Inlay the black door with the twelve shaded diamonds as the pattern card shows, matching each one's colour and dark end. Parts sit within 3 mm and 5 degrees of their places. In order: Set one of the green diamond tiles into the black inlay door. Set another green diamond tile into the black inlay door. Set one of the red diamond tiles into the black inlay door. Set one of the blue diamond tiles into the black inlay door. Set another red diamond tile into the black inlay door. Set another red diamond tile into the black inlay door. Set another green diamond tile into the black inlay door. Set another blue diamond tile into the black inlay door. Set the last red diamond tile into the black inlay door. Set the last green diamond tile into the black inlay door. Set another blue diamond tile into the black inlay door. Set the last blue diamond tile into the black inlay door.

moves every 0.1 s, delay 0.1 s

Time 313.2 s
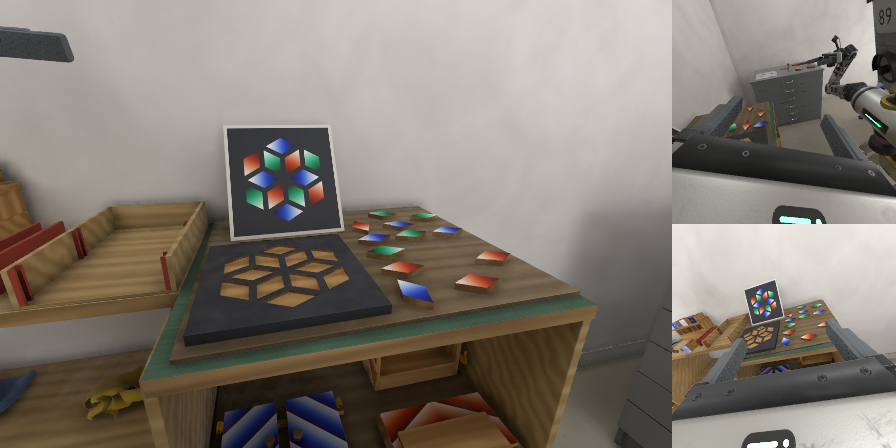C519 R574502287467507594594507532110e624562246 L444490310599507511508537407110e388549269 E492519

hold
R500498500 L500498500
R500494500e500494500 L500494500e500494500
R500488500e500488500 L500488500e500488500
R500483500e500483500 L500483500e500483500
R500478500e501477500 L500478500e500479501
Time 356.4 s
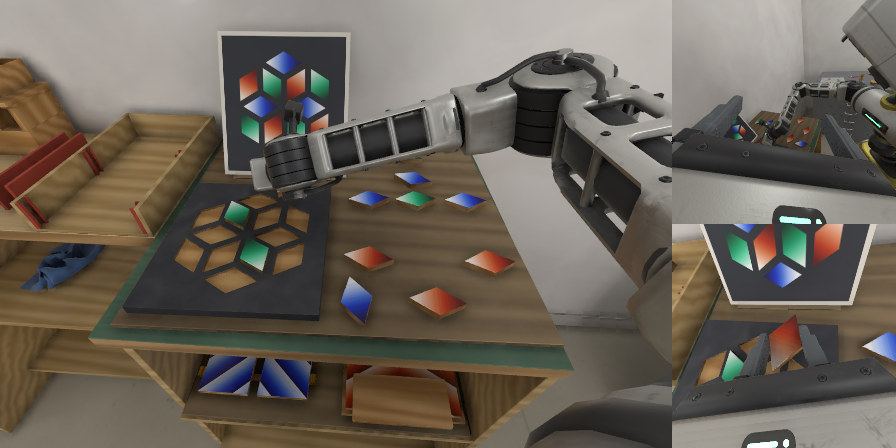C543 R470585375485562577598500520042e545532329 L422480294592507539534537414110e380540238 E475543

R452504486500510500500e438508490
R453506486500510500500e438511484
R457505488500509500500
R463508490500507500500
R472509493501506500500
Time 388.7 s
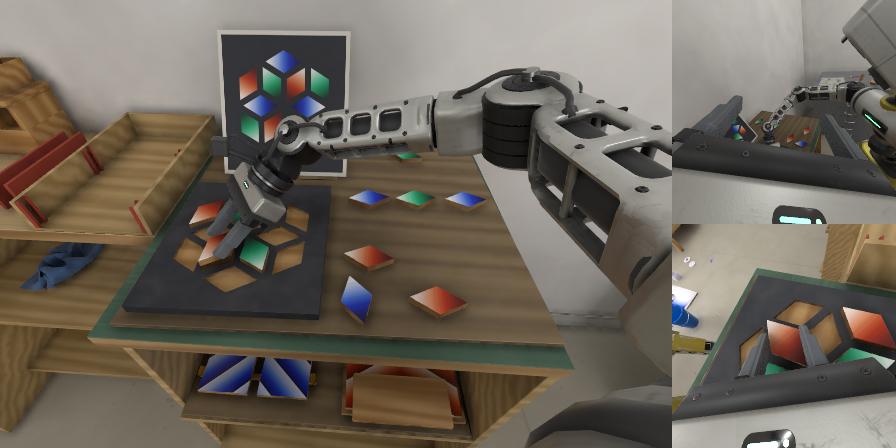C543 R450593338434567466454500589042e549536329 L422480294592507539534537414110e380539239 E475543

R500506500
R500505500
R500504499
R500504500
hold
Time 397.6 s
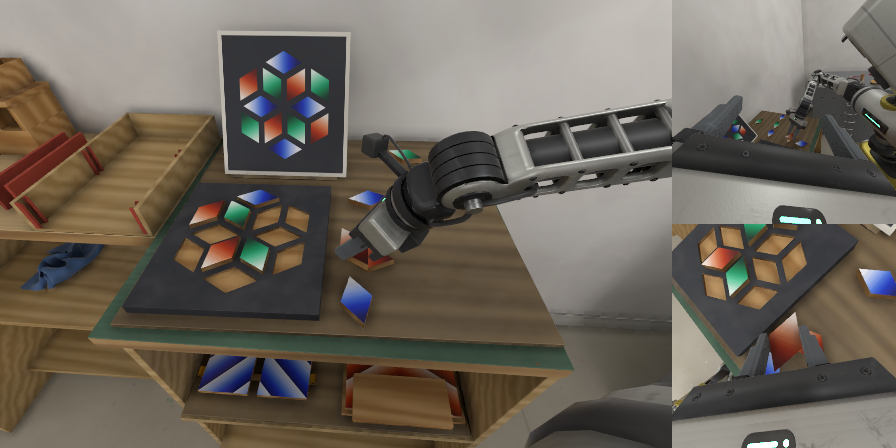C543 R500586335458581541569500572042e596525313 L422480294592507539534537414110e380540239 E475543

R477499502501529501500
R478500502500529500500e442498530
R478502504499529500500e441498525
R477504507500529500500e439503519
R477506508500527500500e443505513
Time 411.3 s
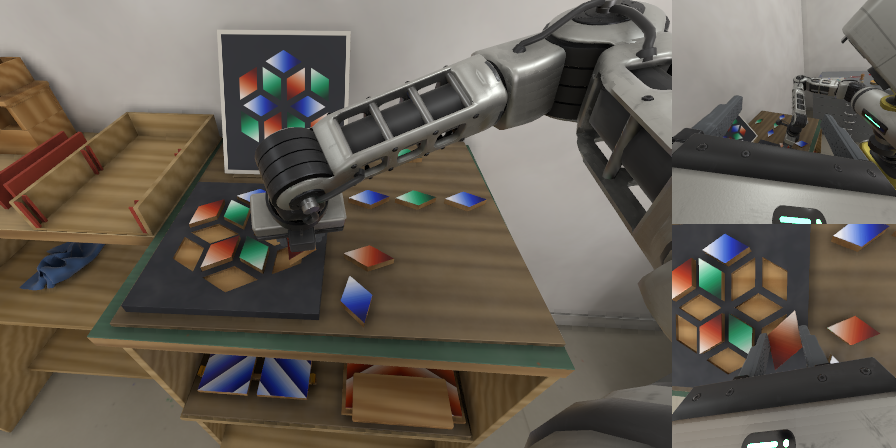C543 R483589338496588547600500509042e553522329 L422479294592507539534537414110e380539238 E475543

R489507504500513500500
R493508502500508500500
R496507501500504501500
R498504501
hold
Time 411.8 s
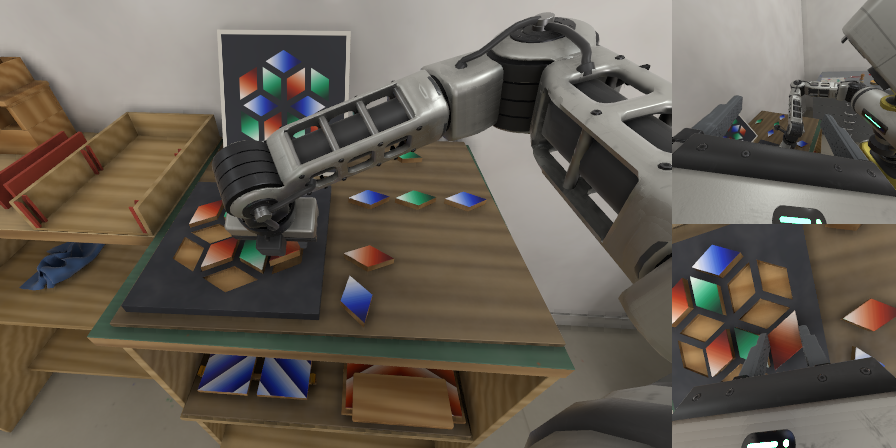C543 R479592340502588547600500495042e546524329 L422479294592507539534537414110e380539238 E475543

hold
R500504499
R501507499
R501508500
R500506500
R500505500e498499500
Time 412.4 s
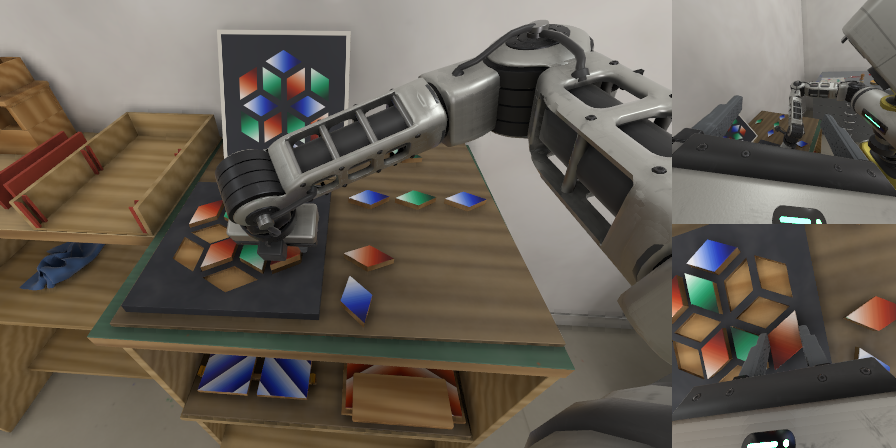C543 R480595339502588547600501495042e546526330 L422479294592507539534537414110e380539238 E475543

R500505500
R500504500
R500504500
hold
R500501500
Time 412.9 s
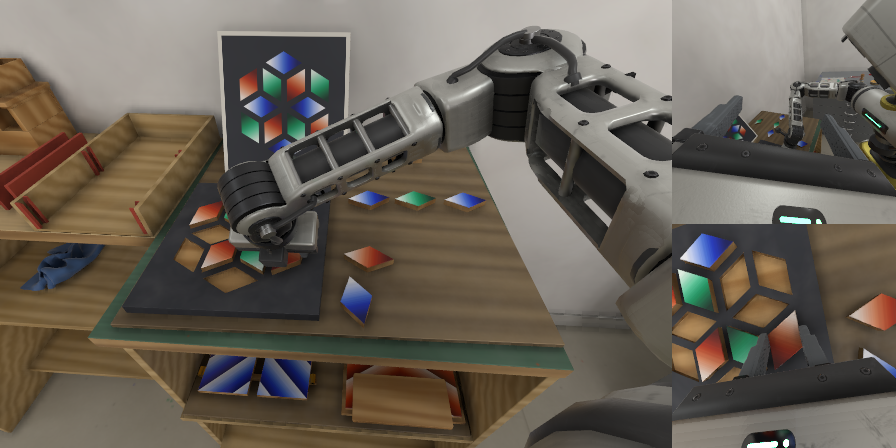C543 R480598339502588547600500495042e545527330 L422480294592507539534537414110e380539238 E475543

hold
hold
R500500500500500500510
R500500500500500500504
R500497500
R500491500
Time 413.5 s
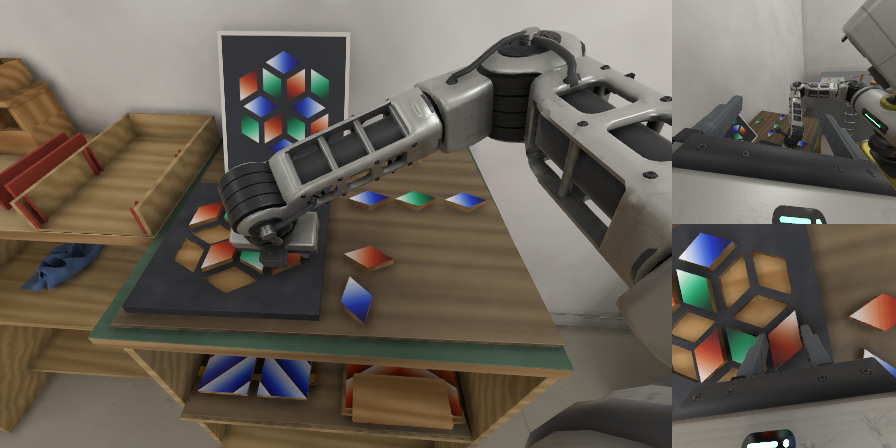C543 R480597339502588547600500495046e545526330 L422480294592507539534537414110e380539238 E475543

R503485502501501500500
R507482506501504500500
R516482512503508500511
R527484518505513499500
R536487524507517498500
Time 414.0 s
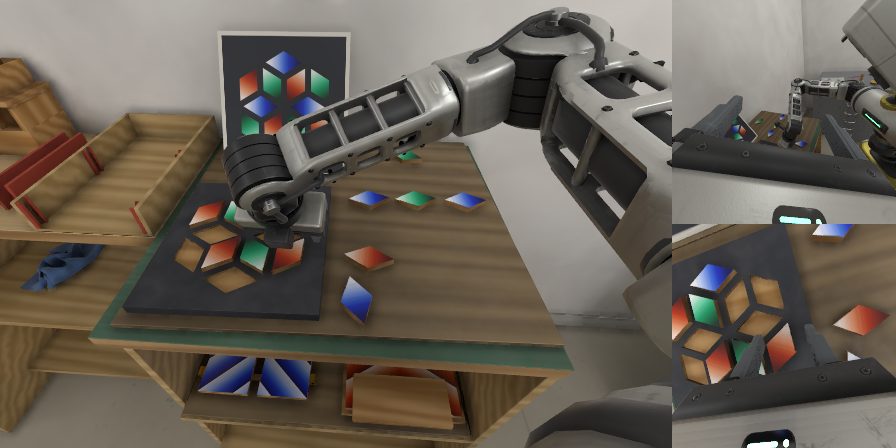C543 R486588344508586550599501484057e551522329 L422480294592507539534537414110e380539238 E475543

R541492528507519498500e520494498
R543496529507520497500
R544498529508521496500
R545500529508521496500
R545502528507521496500
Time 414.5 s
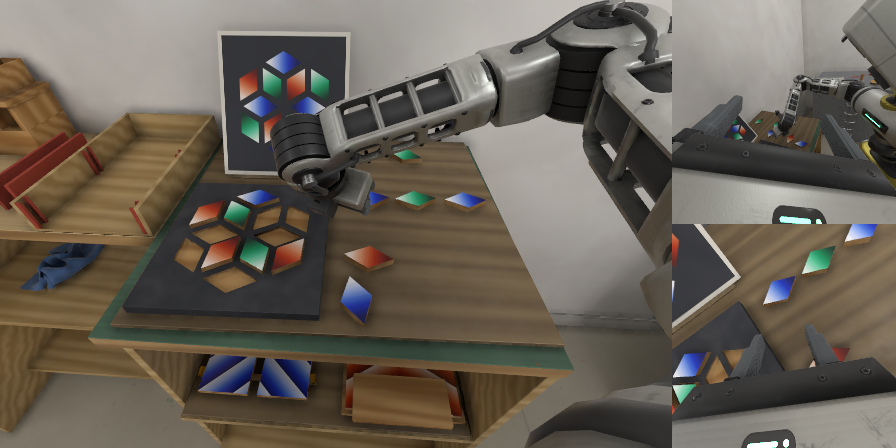C543 R510586360532578554586500448057e561522328 L422480294592507539534537414110e380539238 E475543

R545503528507521495500
R544505527506520494500e506502499
R540506525505519494500
R536507522505517495500
R529509517504514495500
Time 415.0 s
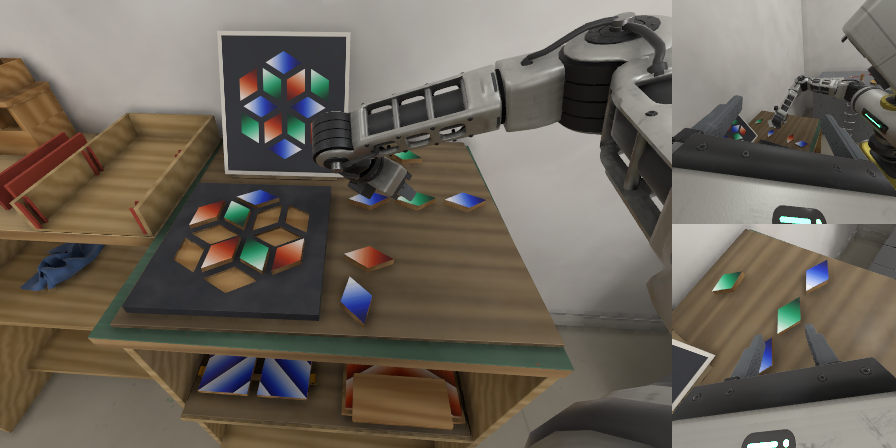C543 R532589374558568545561500421057e564525328 L422480294592507539534537414110e380539238 E475543

R521509513503510496500
R513508508501506498500
R507507504500503499500
R503505501
hold
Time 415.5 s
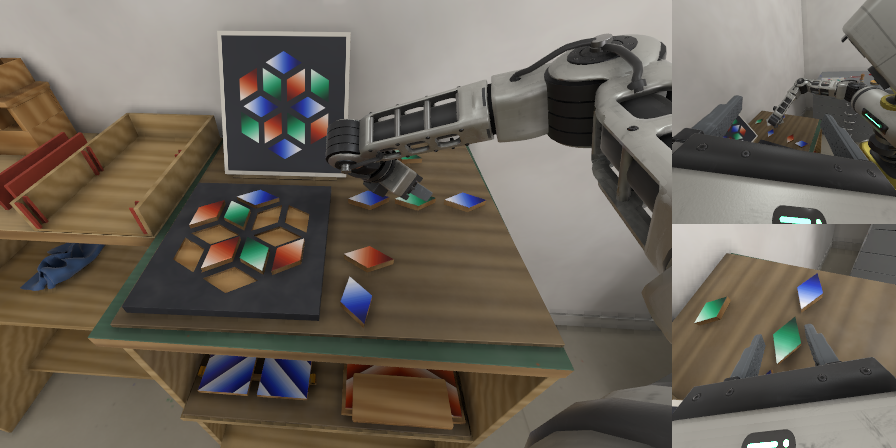C543 R539593378565564539552500415057e563528328 L422480294592507539534537414110e380539238 E475543

hold
hold
R503504503
R506507505
R506509505
R504509503501499500500
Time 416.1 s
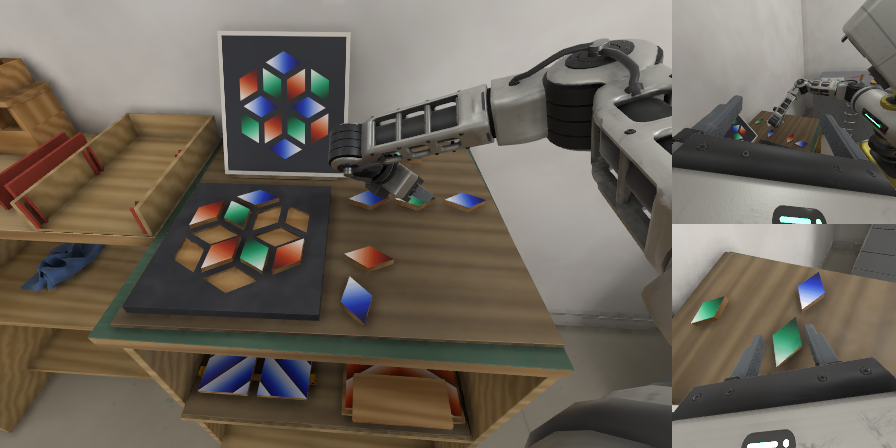C543 R541595379566564539552499415057e563529328 L422480294592507539534537414110e380539238 E475543

R502509502
R501509500
R500507500
R499504500
hold
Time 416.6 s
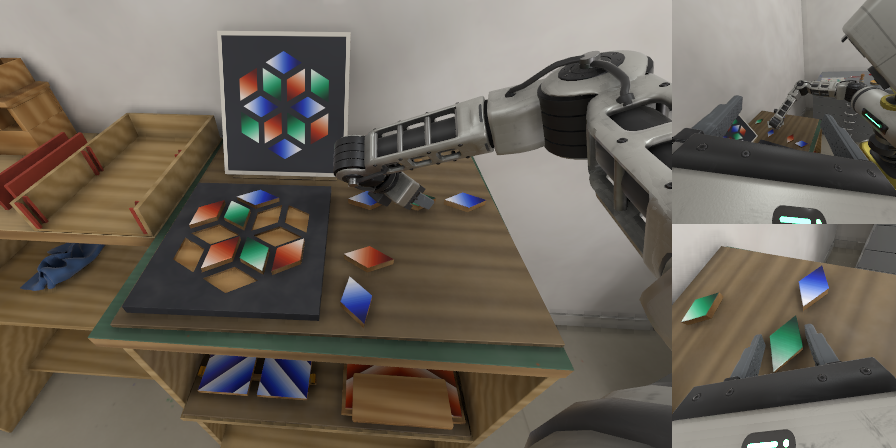C543 R542599380565564541553500415057e563531328 L422480294592507539534537414110e380539238 E475543

R500500500500500500475
hold
hold
hold
R500499500
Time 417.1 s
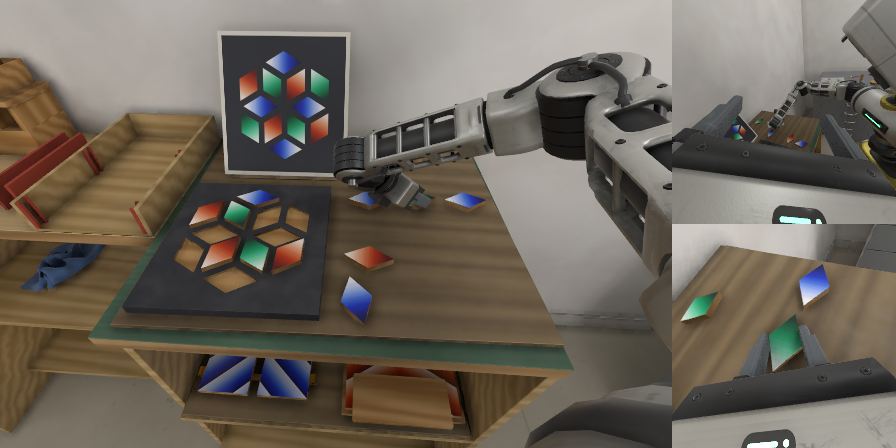C543 R542600380565564541553500415042e563531328 L422480294592507539534537414110e380539238 E475543

R500492500
R499485500500499500500
R493481498500496500500
R485481495500492500500
R472482492500485500500
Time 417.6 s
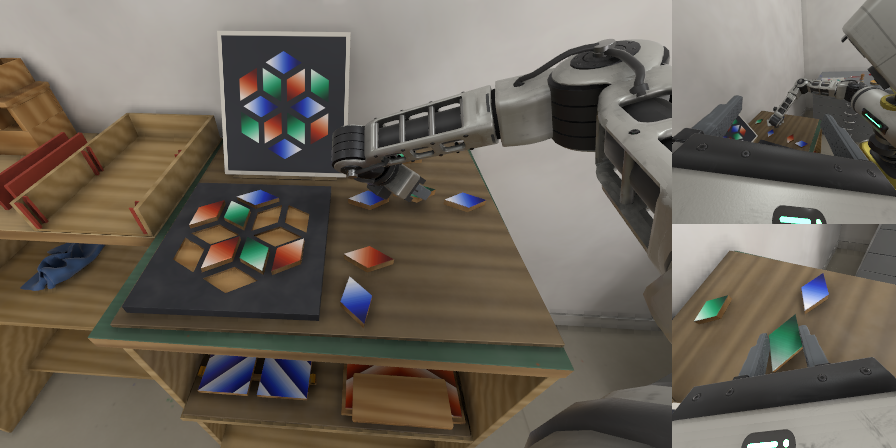C543 R539592379562564545558500419042e565527328 L422480294592507539534537414110e380539238 E475543

R461485489500479500500e496485500
R454488487500475500500
R450491485500473500500
R448494484499472500500
R448495484500472500500
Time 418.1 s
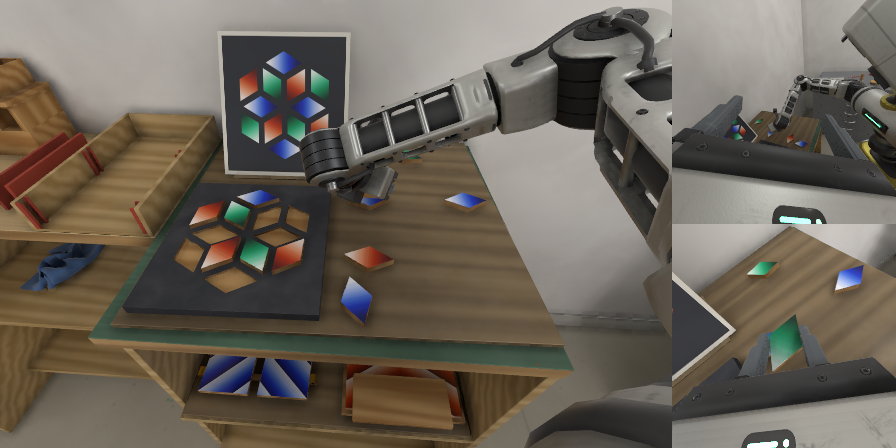C543 R514586371536564568589500454042e560522328 L422480294592507539534537414110e380539238 E475543

R447497483500472500500e486492501
R447498483500471500500
R447498483500471500500
R448499481500472501500
R447501480500472500500e486498501
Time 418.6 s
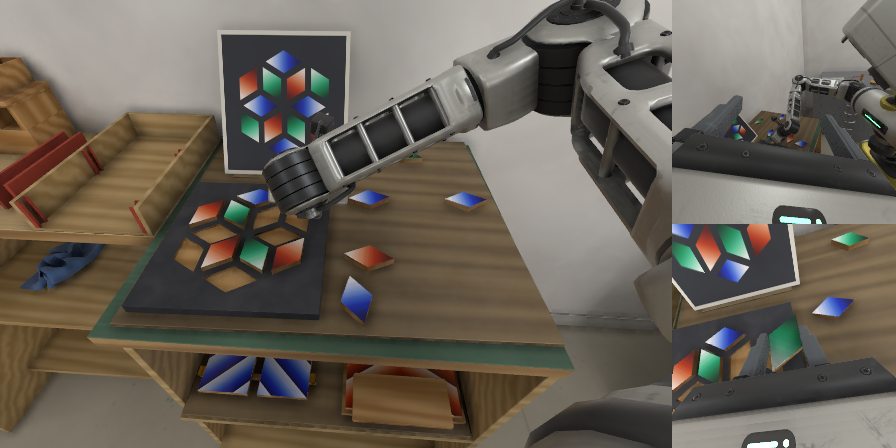C543 R485584362496564577600500505042e552519329 L422480294592507539534537414110e380539238 E475543

R447502480500472500500e483496500
R448502480499472500500e485498500
R448503479499472500500e486502500
R448504479500471501500e486503500
R449505479500472501500e484502499
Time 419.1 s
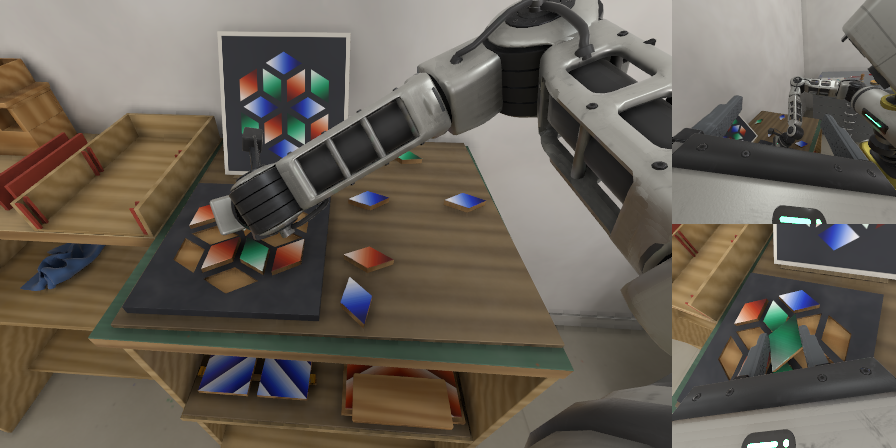C543 R456587350458564564583500555042e543520329 L422480294592507539534537414110e380540238 E475543

R454506480500475500500e482501498
R461507482500478500500e483503498
R470507487500483501500e489504499
R479508491499487501500
R487509495499492500500
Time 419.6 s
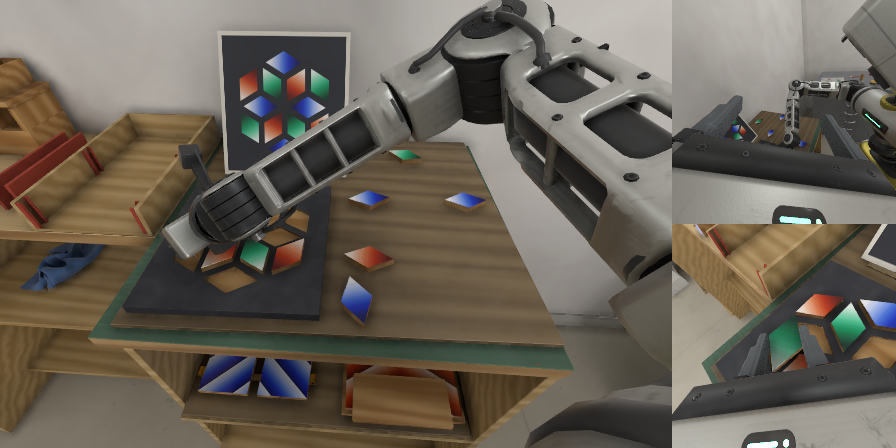C543 R437590342437564544557500582042e535521328 L422480294592507539534537414110e380539238 E475543

R493506497500496500500
R498504499
R500501500
hold
hold
R500503500
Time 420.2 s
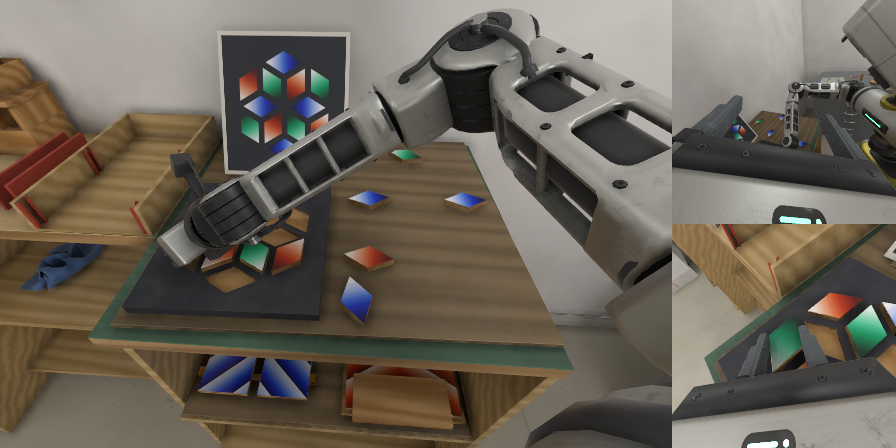C543 R435592341435564541554500584042e534523328 L422480294592507539534537414110e380539238 E475543

R500507499
R500508499
R500506500
R500506500
R500505500
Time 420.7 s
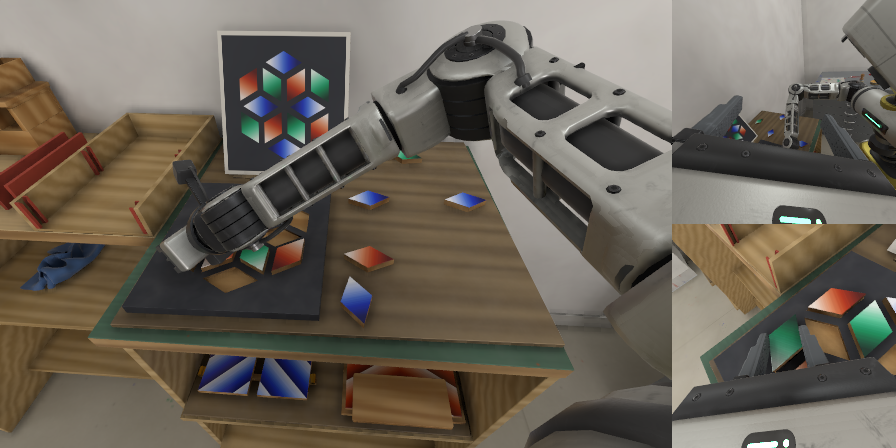C543 R435595341435564542554500584042e533526328 L422480294592507539534537414110e380539238 E475543

R500504500
R500504500
hold
hold
hold
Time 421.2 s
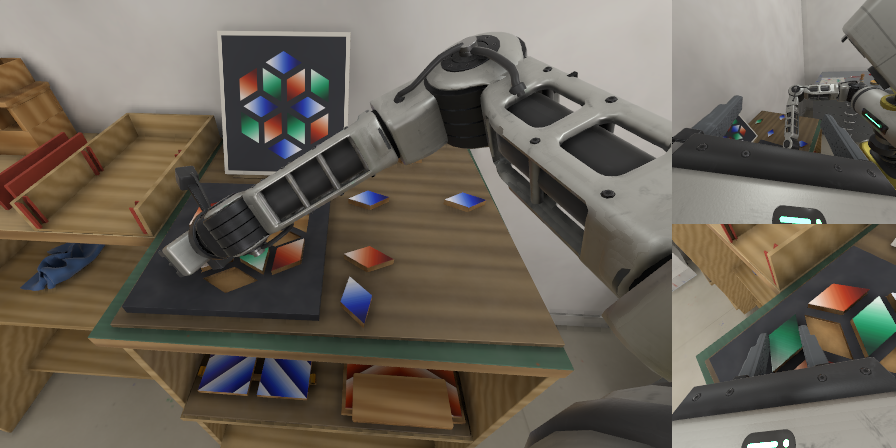C543 R435597341435564542554500584042e533527328 L422480294592507539534537414110e380539238 E475543

hold
R500501500500500500510
R500501500500500500504
R500497500
R500490500e499488499
R505485502500502500500e504485500
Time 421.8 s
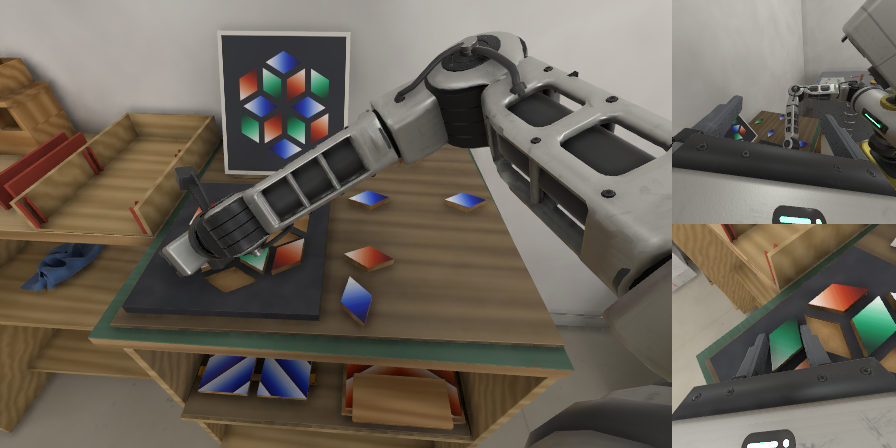C543 R435595341435564542554500584046e533525328 L422480294592507539534537414110e380539238 E475543

R512483504500506500500
R524483509500511500511
R537487513499517499500e521490502
R547490517499522499500e525492502
R553492519500525500500e525494501
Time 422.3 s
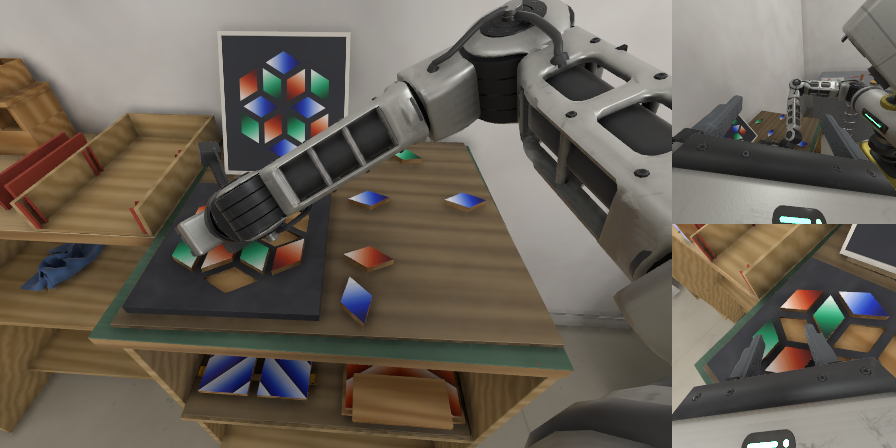C543 R451587346448565556573500568057e543520329 L422480294592507539534537414110e380540238 E475543

R556495520500526500500e524496500
R557496520500527500500e526499500
R558498519499527499500e524500499
R559500518499527499500e522500498
R559500518500527499500e524500498
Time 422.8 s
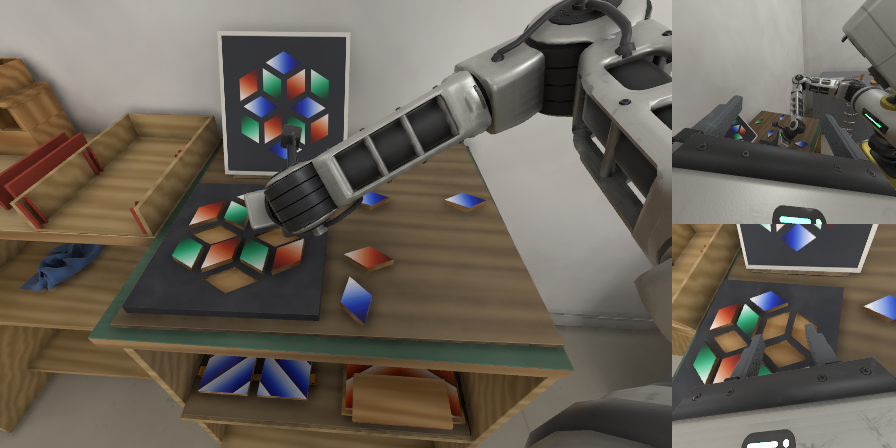C543 R485585357484565574598500521057e557519329 L422480294592507539534537414110e380540238 E475543

R559501518500527500500e524501497
R559502517500527500500e523502496
R559502516499527499500e522503495
R559501516499527499500e522502494
R559502515500527500500e520503494
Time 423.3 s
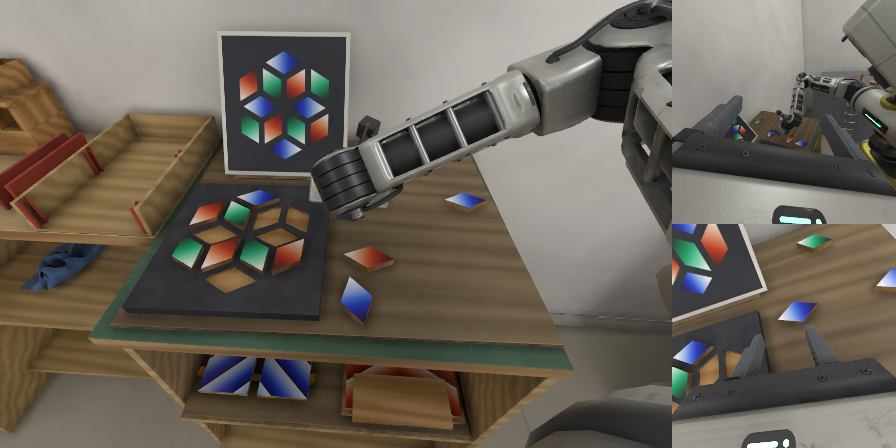C543 R514586365518566573597500476057e570520326 L422480294592507539534537414110e380539238 E475543

R558503515500527500500
R557505514500527500500
R557505513500526500500
R557506513499526500500
R553506512499525500500e511502495
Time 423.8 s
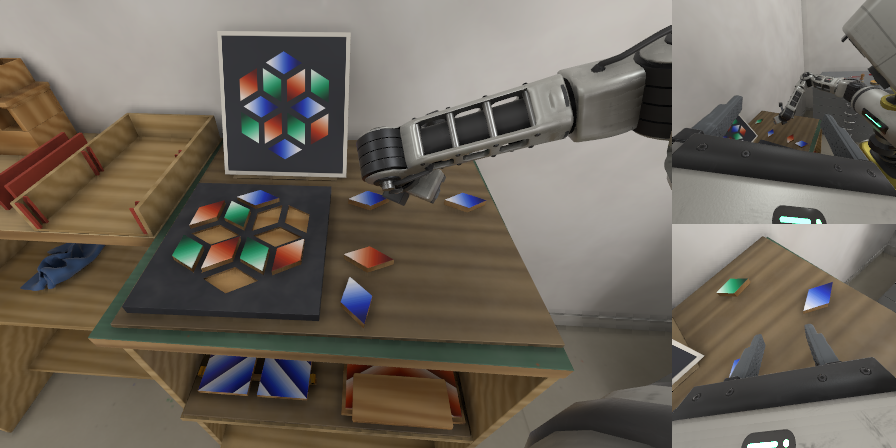C543 R545588373550567555574500432057e581524322 L422480294592507539534537414110e380539238 E475543

R547507510500522500500
R537506508500518500500
R528507506500513500500
R518507504500509500500
R511506502500505500500
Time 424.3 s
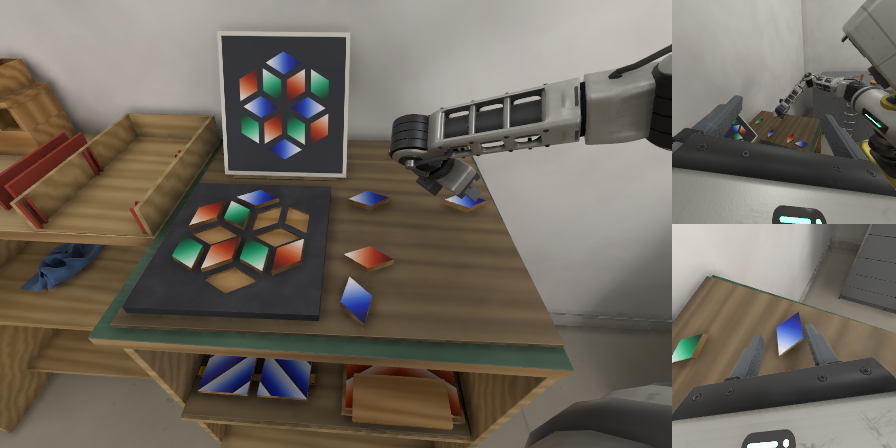C543 R564592377564567537549500413057e583526321 L422480294592507539534537414110e380540238 E475543

R505504501500502500500
hold
hold
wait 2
R503503502
R506507504
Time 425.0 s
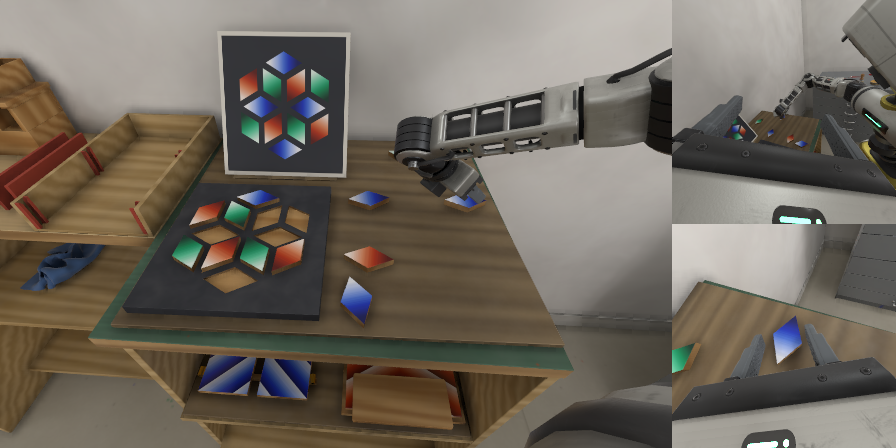C543 R565593377565567536548500412057e584526321 L422480294592507539534537414110e380539238 E475543

R507509504
R505509503
R502509501
R500509500
R500507500
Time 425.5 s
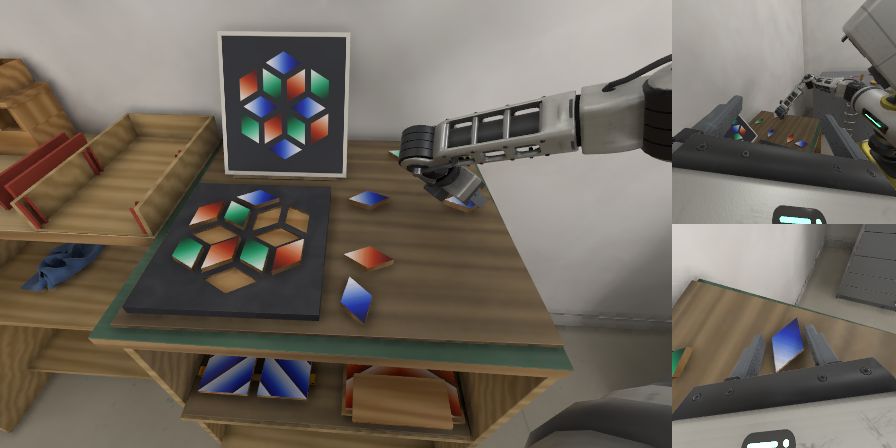C543 R568598378565567535548500412057e583528321 L422480294592507539534537414110e380539238 E475543

R500504500
hold
R499500500500500500475
hold
R500500500
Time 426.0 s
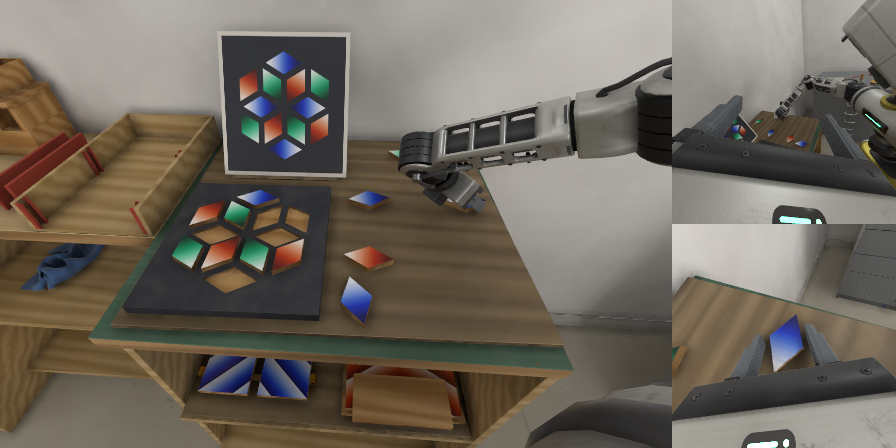C543 R567600378565567536548500412042e583529321 L422480294592507539534537414110e380540238 E475543

hold
R500499500
R500492500
R499485500500499500500
R494482498500495500500
R488482496500490500500
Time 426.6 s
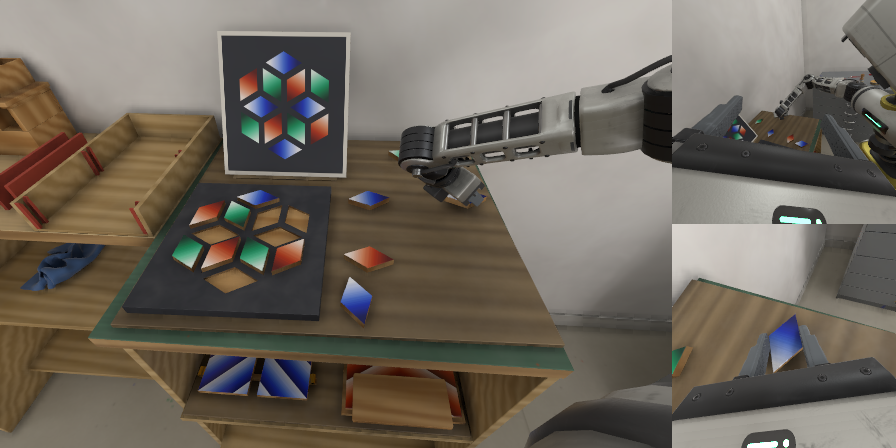C543 R567596378564567537549500413042e585527320 L422480294592507539534537414110e380540238 E475543

R479484494500484500500
R472487492500478500500e507492495
R468490490500475500500e509493494
R466492489500473500500e508495494
R464494488500472500500e508496494
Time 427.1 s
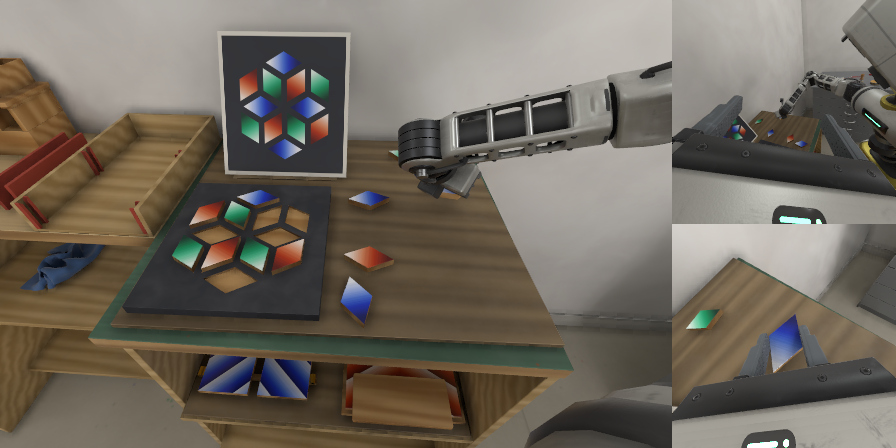C543 R553588374547567558578500437042e590523317 L422480294592507539534537414110e380540238 E475543

R463495488500471500500e508498494
R463496487500471500500e508500494
R463497486500472500500e507499495
R463498486500472500500
R462498486500472501500e510505494
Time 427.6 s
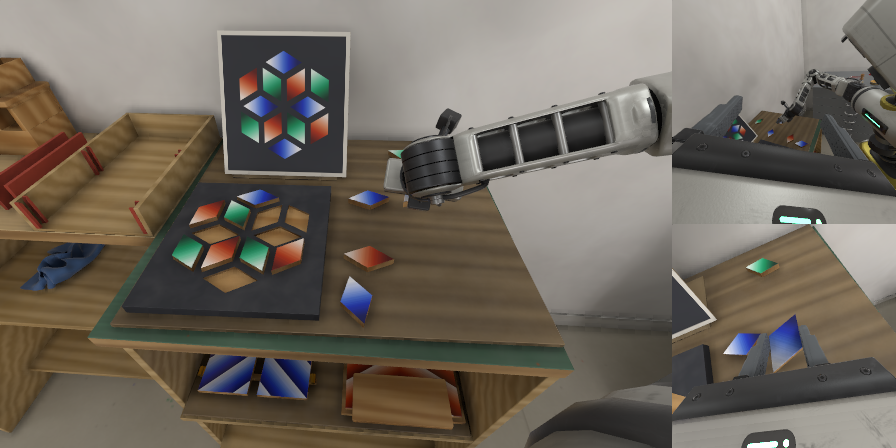C543 R533586367511567574599500486042e593522314 L422480294592507539534537414110e380539238 E475543

R463499485500472501500
R463499485500472500500
R462499484500471500500
R463499483500471500500e504506497
R464499482500472501500e503504498
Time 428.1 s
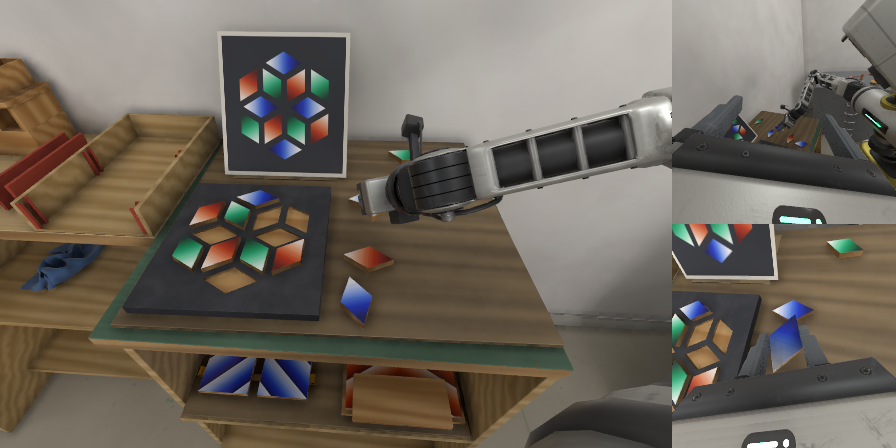C543 R511585358468567567590499543042e596525313 L422480294592507539534537414110e380540238 E475543

R464500482499472501500
R463500482500471500500
R464501481500471500500e493500506
R465501481500472500500
R466502480500472500500
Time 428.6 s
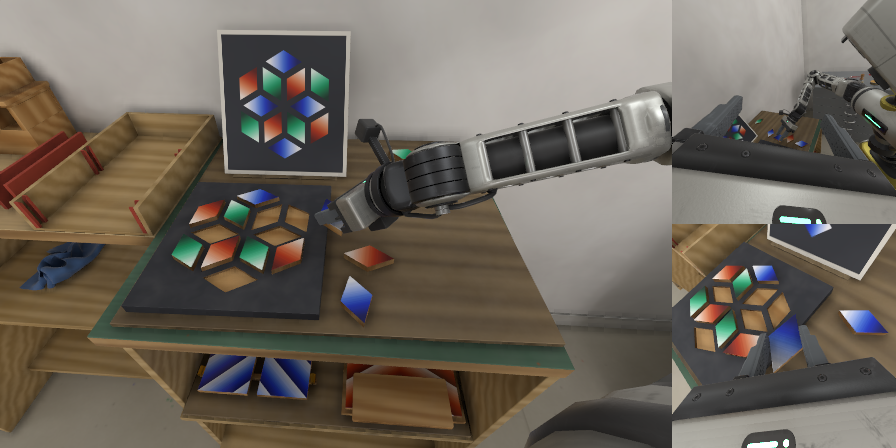C543 R493585348441567544560500580042e592524315 L422480294592507539534537414110e380539238 E475543

R466502480500471500500e478489513
R467502480499472500500e474489514
R471502482500475500500e473488513
R475502485501478500500e477498511
R475503485500479500500e483518510
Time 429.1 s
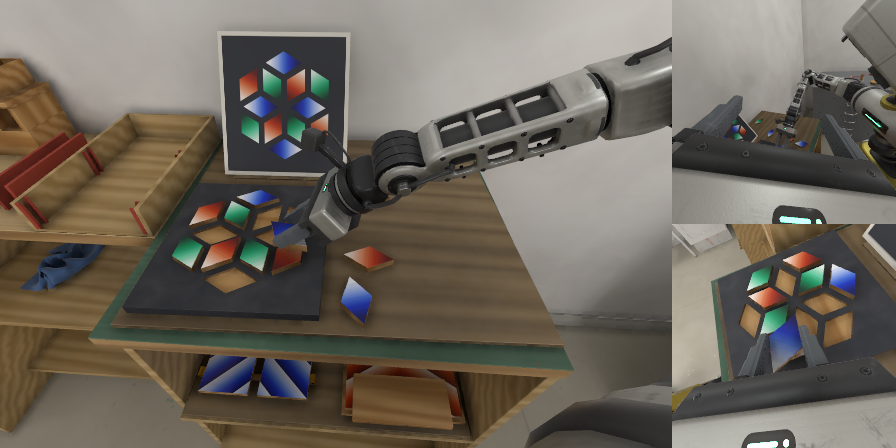C543 R476586338427567510514500599042e579519322 L422480294592507539534537414110e380539238 E475543

R473505482500475500500e483530510
R472505480500473500500
R473504481500475501500
R477505484500478501500
R483506487500483501500
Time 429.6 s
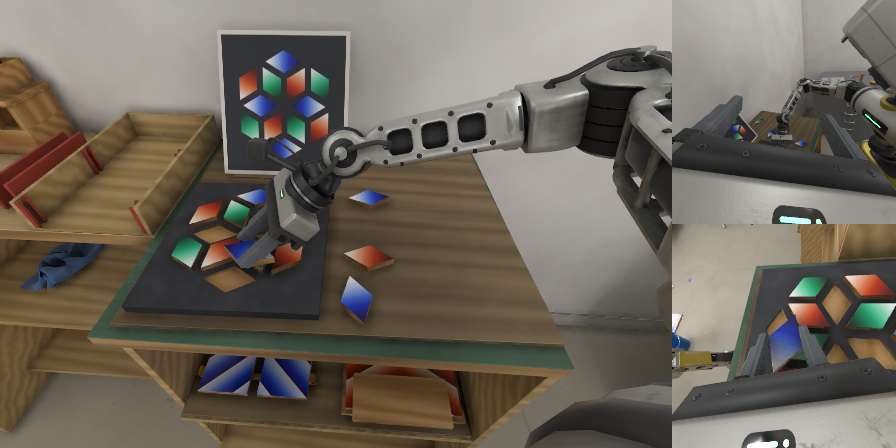C543 R461588329429567478470500595042e567533327 L422480294592507539534537414110e380539238 E475543

R487506491500488500500
R492506495500493500500
R496506497500496500500
hold
hold
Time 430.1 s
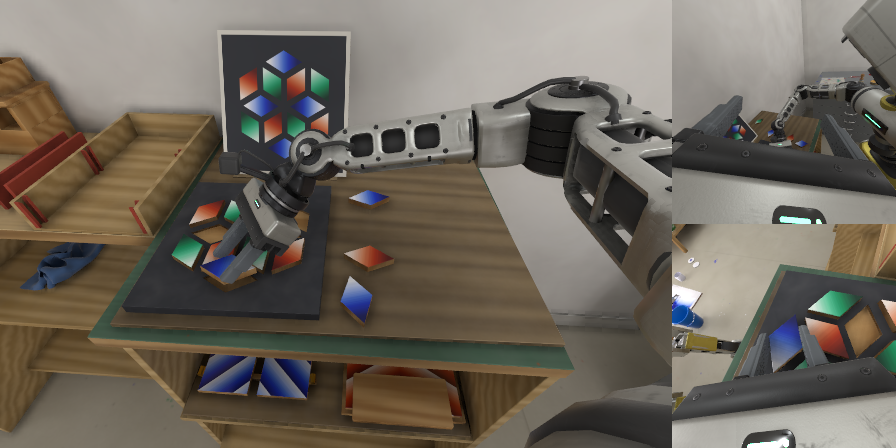C543 R456591325434567466454500589042e560537328 L422480294592507539534537414110e380539238 E475543

R500503500
R500507500
R500508500
R500507500
R500506500
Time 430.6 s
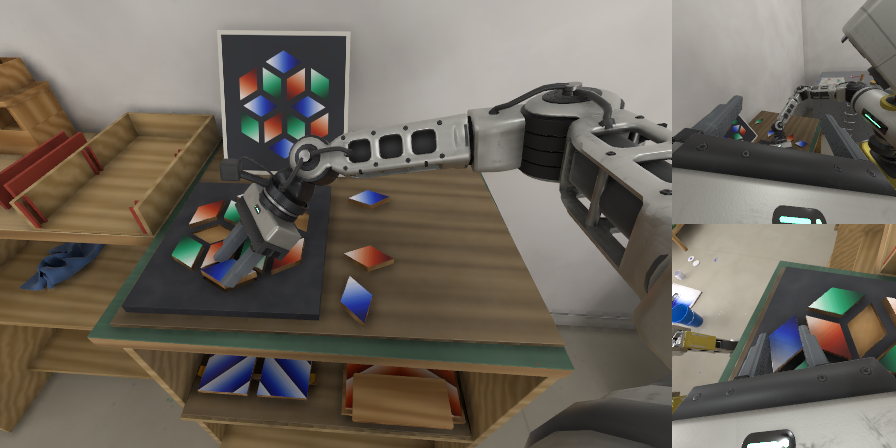C543 R456594325434567466454500589042e560539328 L422480294592507539534537414110e380539238 E475543

R500505500
R500504500
R500505501
hold
hold
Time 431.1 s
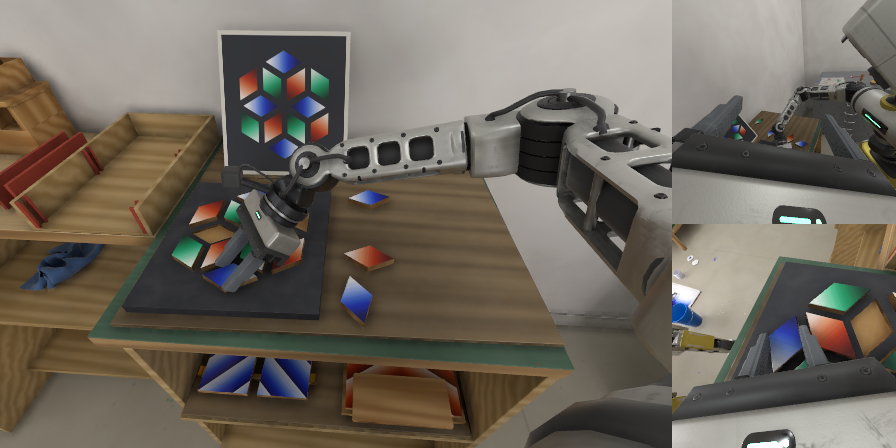C543 R456596325434567466454500589042e560540328 L422480294592507539534537414110e380539238 E475543

hold
R501501501500500500510
R501501501500500500504
R500498500
R500491500
R503484501
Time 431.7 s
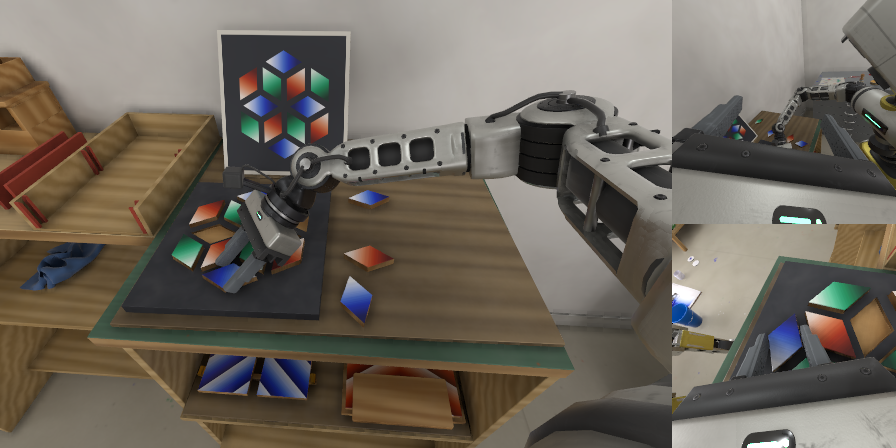C543 R456596325434566466454500589046e560540328 L422480294592507539534537414110e380539238 E475543

R509480502500501500500
R519481504500501500511
R531484507500501499500
R541488510500502500500e536490490
R548493512500502500500
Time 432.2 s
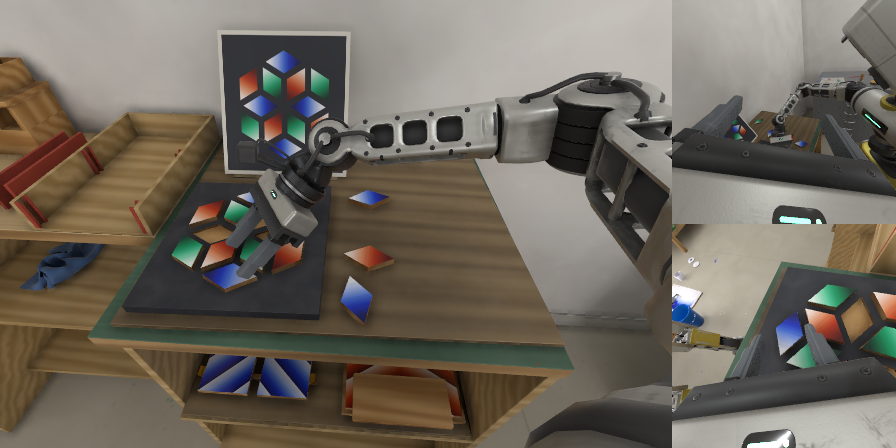C543 R466586328433567467456500590057e573534325 L422480294592507539534537414110e380539238 E475543

R551497512500502500500
R552501512500502500500
R551503512499502500500
R551506512499502500500
R548507511500502500500
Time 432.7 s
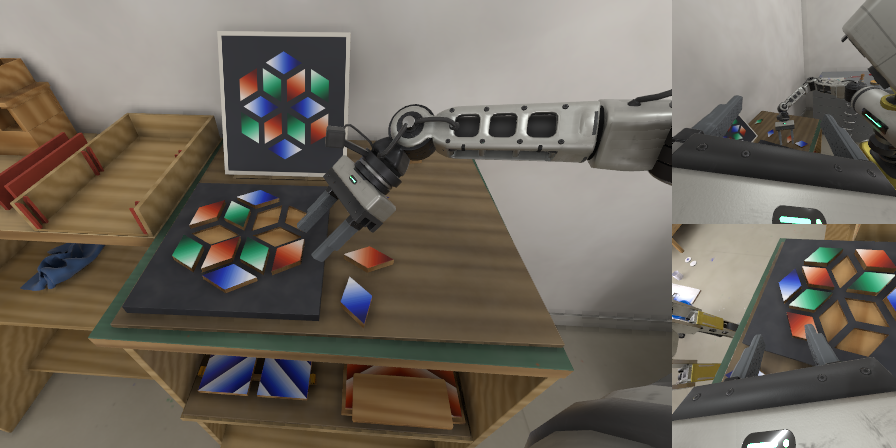C543 R494586335432567470460500592057e594535314 L422480294592507539534537414110e380540238 E475543

R543509510500502499500
R534510508
R524511506500501500500
R515510504
R508508502
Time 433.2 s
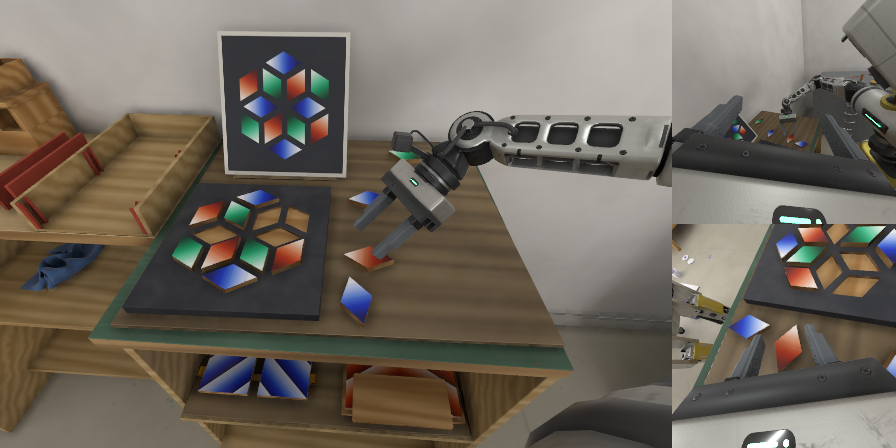C543 R513591339431567472463500593057e602535307 L422480294592507539534537414110e380540238 E475543

R504505501
hold
R500501500
hold
hold
hold
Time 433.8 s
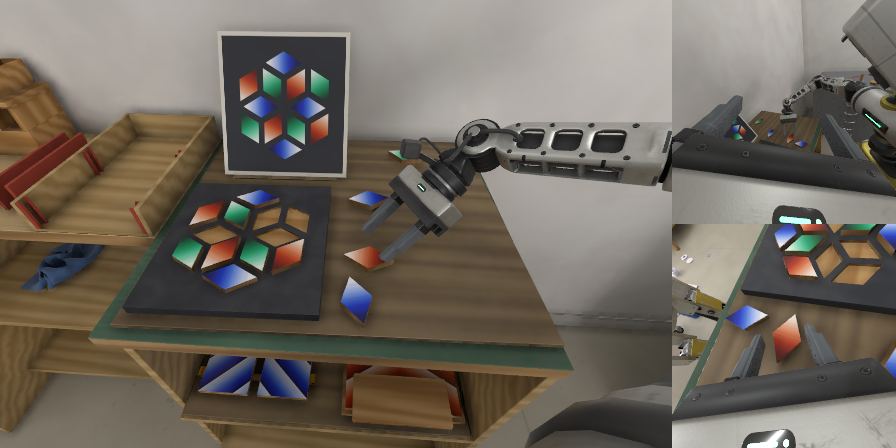C543 R515593339431567472463500593057e602535307 L422480294592507539534537414110e380539238 E475543

R496503499
R493507498
R493509497
R495509498
R498510499e496500504
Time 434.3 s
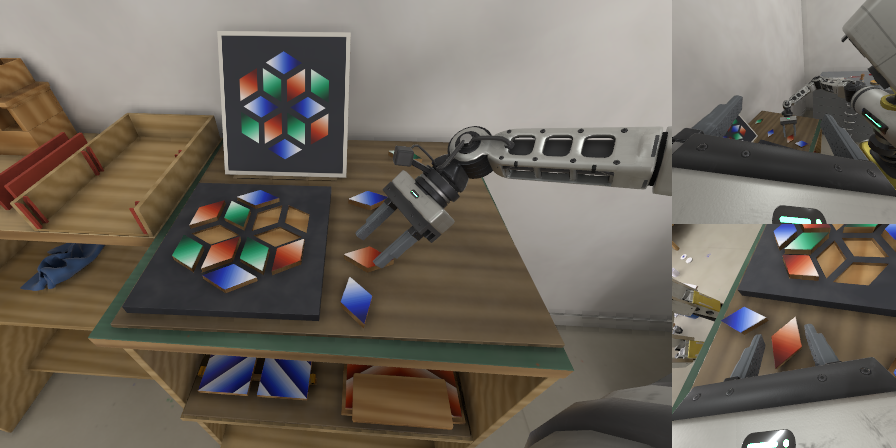C543 R512597338431567472463500593057e601537308 L422480294592507539534537414110e380539238 E475543

R500510500
R500506500
R500504499
hold
R500500500500500500475
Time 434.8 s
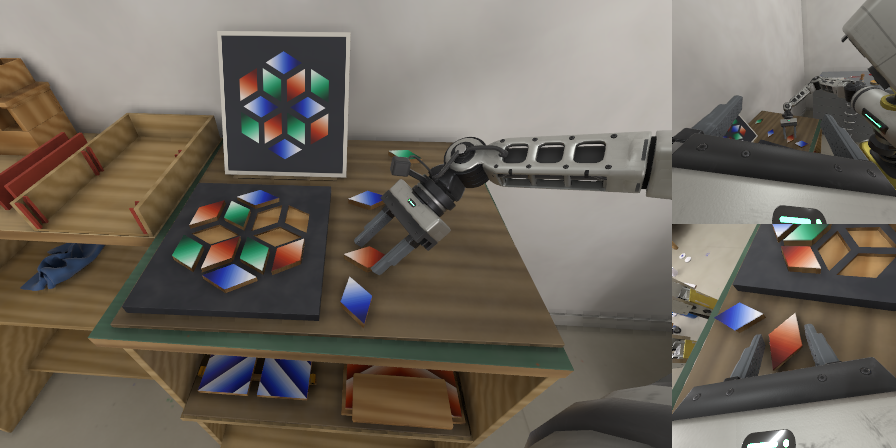C543 R512600338431567472463500593057e600537309 L422480294592507539534537414110e380539238 E475543

hold
hold
R500500500
R500499500
R500492500
R499485501
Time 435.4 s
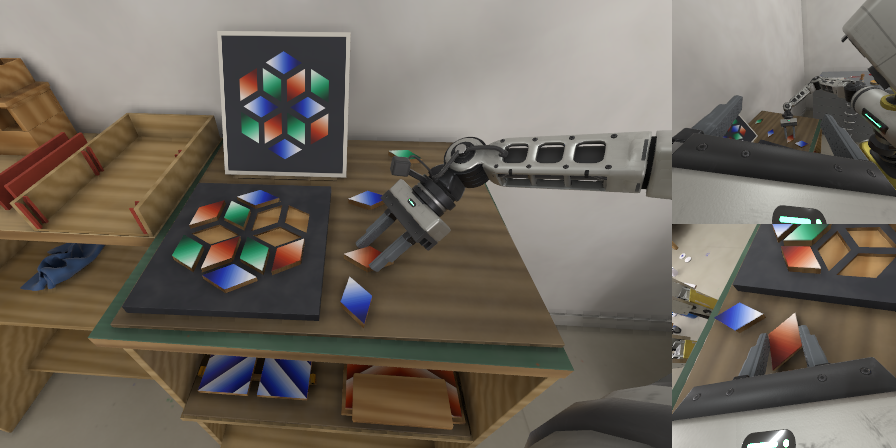C543 R512599338431567472463500593042e600536308 L422480294592507539534537414110e380539238 E475543

R496480503500504500500
R491480505500509500500
R485482508500516500500
R480486511500522500500
R477489513500525500500
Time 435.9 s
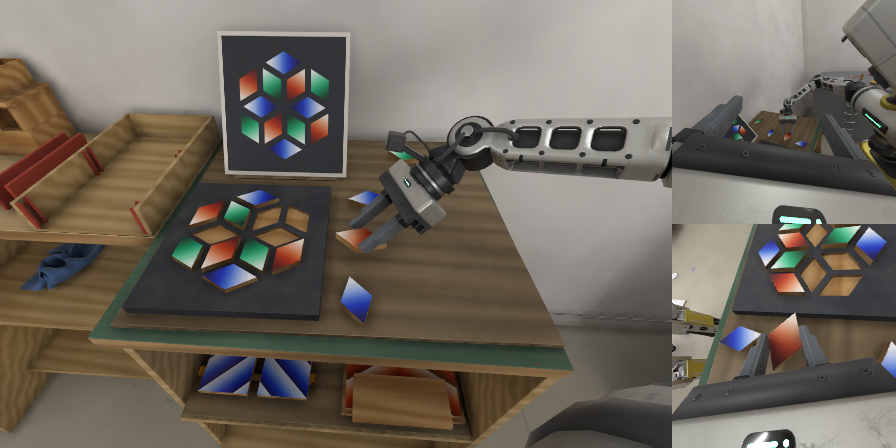C543 R506589342427567488484500599042e602534307 L422480294592507539534537414110e380539238 E475543

R477491514500527500500
R479494513500525500500
R482495511500522500500
R484497510500520500500
R484498510500520500500
